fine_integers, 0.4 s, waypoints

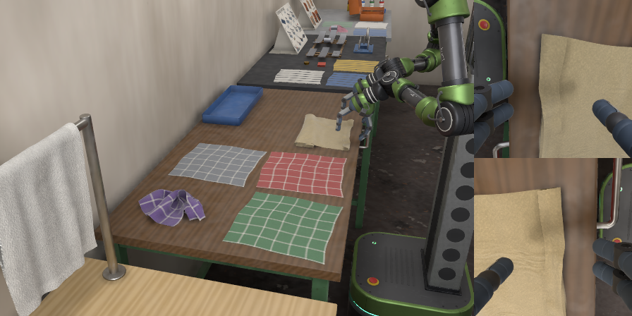R 295 -101 894, 29 0 -96, -96 1 -29, 73, tips 0 -46 146, 12 44 147, -12 44 147. L 298 69 893, 29 0 -96, 96 -1 29, 73, tips 0 46 146, 12 -44 147, -12 -44 147. Base. Camera 252 1702 1585, 26 -86 -45, -96 -28 -3
29501,-10105,89446,-20542,20745,-3026,7281,0,-4576,14574,1151,4415,14700,-1152,4415,14657,29828,6869,89287,20714,20559,3051,7276,0,4569,14581,1151,-4417,14659,-1152,-4418,14714,0,0,0

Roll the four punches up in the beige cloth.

34471,-10766,91931,-21192,21407,-1879,8034,0,-4841,14554,1151,4837,14679,-1152,4818,14636,34790,8153,91831,21363,21218,1886,7973,0,4823,14561,1151,-4821,14638,-1151,-4840,14693,5,17,2
